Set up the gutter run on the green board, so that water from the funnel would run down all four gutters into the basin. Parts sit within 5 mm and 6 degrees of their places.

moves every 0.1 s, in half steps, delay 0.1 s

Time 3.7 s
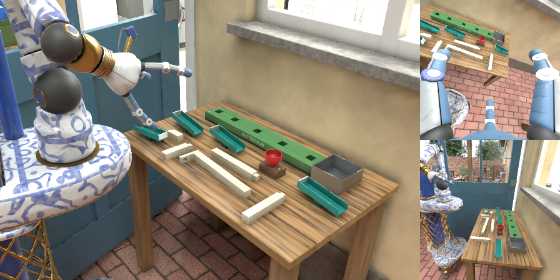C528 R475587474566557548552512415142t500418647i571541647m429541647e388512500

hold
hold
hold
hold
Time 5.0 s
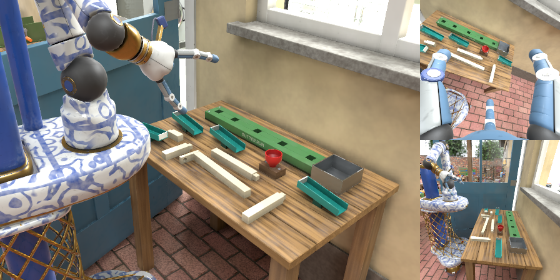C528 R494586497559557556562512423142t500418647i571541647m429541647e405510511

B543505536
B538505532
B532504526
B523502518
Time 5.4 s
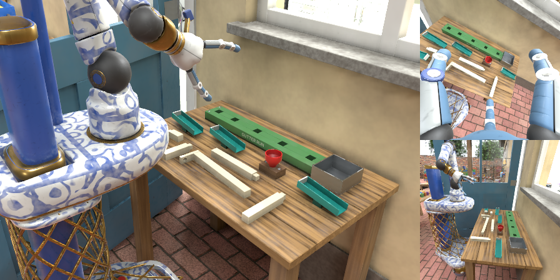C528 R505586516554558562569512429142t500418647i571541647m429541647e416510521

B513501510
hold
hold
hold
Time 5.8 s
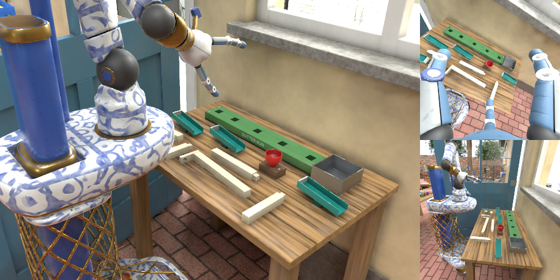C528 R507586519553557563570512430142t500418647i571541647m429541647e418510523

hold
hold
hold
R498506510496498510500t500503500i498499500m502499500
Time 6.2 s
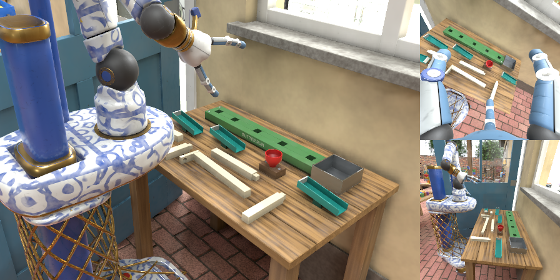C528 R507586519553557563570512430142t500418647i571541647m429541647e418510523

R493512522491496522500t500508500i493496500m507496500
R493516530489490536500t500512500i490494500m510494500
R493520536490486546500t500510500i491495500m509495500
R492526540490482550500t500508500i491495500m509495500
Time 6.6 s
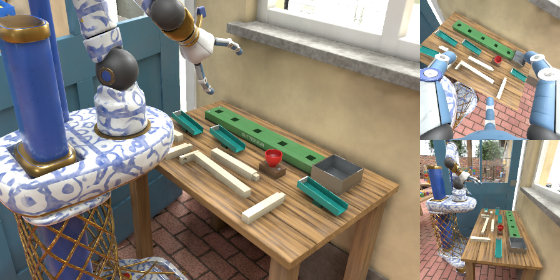C528 R505590525534572561571524433124t500430647i561535647m439535647e420509523

R490532546490480552500t500506500i491495500m509495500
R488538556488480550500t500505500i491495500m509495500
R486546563488482548500t500506500i491495500m509495500
R483554571486484544500t500507500i491495500m509495500
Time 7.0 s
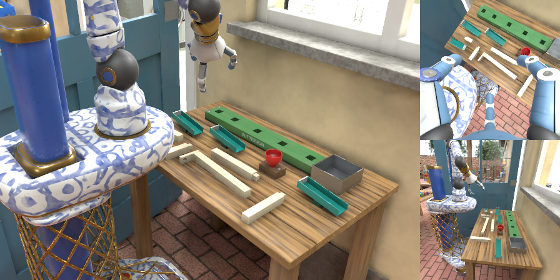C528 R502598536497582557567544440103t500438647i550529647m450529647e434507519

R481560575487484538500t500507500i491494500m509494500
R479566581485486529500t500508500i490494500m510494500
R477570585483490523500t500508500i490494500m510494500
R473570587483492515500t500508500i490494500m510494500
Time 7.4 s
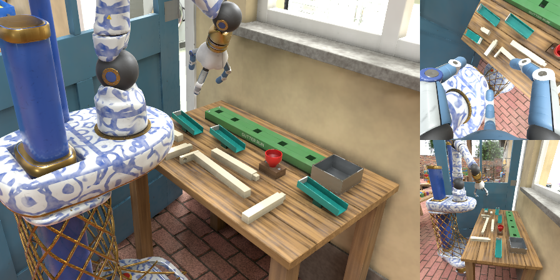C528 R497612553472584546562552441079t500447647i539522647m461522647e451508519

R473570587482492509500t500508500i490494500m510494500
R471570585482494503500t500510500i495497500m505497500
R471570583480496499500t500512499i496498499m505498499
R471568581480498493500m502499499
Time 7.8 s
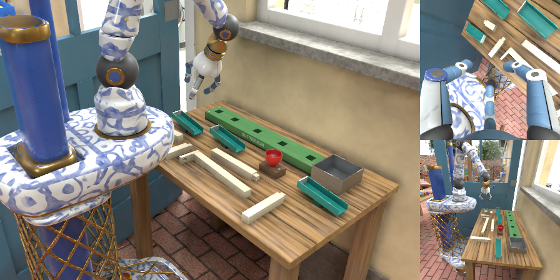C528 R490627571466588532562547437058t500459647i531517647m470517647e465511524

R471564579480498489500t500508498i487493496m513493496
R471560575482498487500t500501500i499499500m501499500
R473556569483498485500t500503500i497498500m503498500
R474552563483498483500t500501501i505503502m495503502
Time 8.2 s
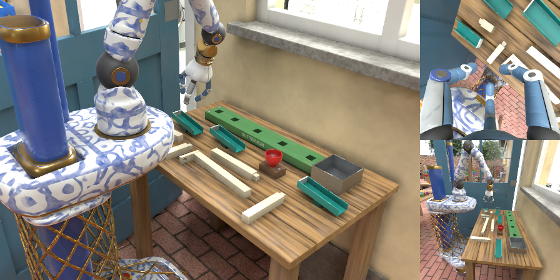C528 R484640587471594518566533433046t500465646i525514646m475514646e473515537

R474548559485498483500i503502501
R474546555485500483500
R474544553485500483500
R474544553485498483500
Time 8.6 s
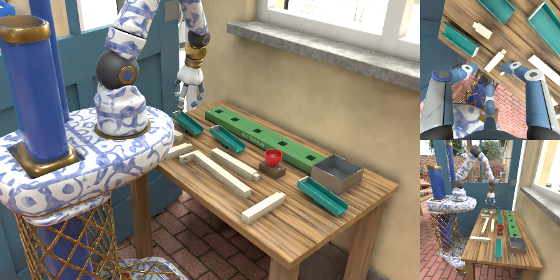C528 R479651598482598506569517430049t500467647i528516647m472516647e472521553

R474544553485498483500
R472546553483500481500
R468548555481500481500
R466550559481498479500
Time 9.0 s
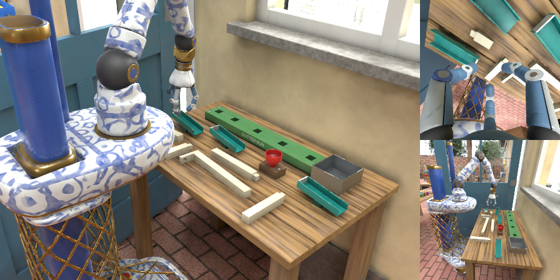C528 R474659608492600495571502430050t500467647i528516647m472516647e466527567

R464554563479498477500
R462558563479498477500
R464558559481496477500
R472552545487496481500
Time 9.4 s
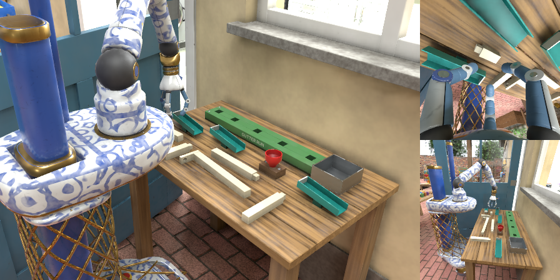C528 R465673621509597478571478433050t500467647i528516647m472516647e448546589

R479542529493496486500
R489524514496498492500
hold
hold
